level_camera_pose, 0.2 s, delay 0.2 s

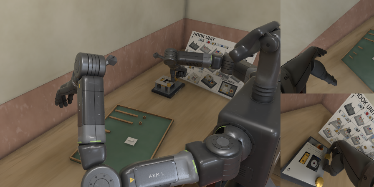R 196 780 1316, -1 100 0, 60 1 80, 9, tips 17 31 107, 18 64 108, 6 44 63, -10 42 56, -22 41 51. L -209 520 706, 0 100 0, 78 0 -63, 96, tips 15 12 123, 21 -106 124, 4 -106 125, -13 -107 122, -28 -104 102. Base. Camera 845, -1 55 84, 100 1 0
R549695579499600500560501580009t500500500i500500500m500500500r500500500l500500500 L448630427500600500578500437096t500500500i500500500m500500500r500500500l500500500 B500500500

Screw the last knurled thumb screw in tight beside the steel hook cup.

R549695579500600500522500598009m500500501 L448630426
